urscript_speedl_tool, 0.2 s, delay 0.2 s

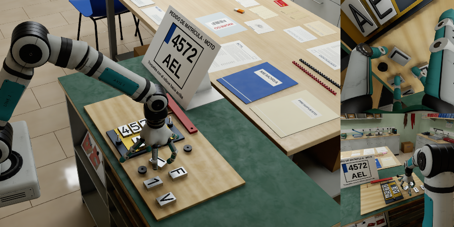R -35 1083 1136, 0 100 0, 56 0 -83, 78, tips 0 -47 146, 111 -36 131, 28 38 147, -27 38 147, -113 -36 129. Base. Camera 1990, 1 62 79, 100 -1 0

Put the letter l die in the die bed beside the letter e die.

speedl(in_tool([-0.001, 0.000, 0.037, 0.00, 0.00, 0.00]), a=5)
rq_move(161)
set_thumb([0.000, -0.009, -0.005])
set_index([0.000, 0.000, 0.000])
set_middle([0.004, 0.008, -0.005])
set_ring([-0.004, 0.003, -0.005])
set_little([0.000, 0.000, 0.000])
set_base([0.000, 0.000, 0.00])
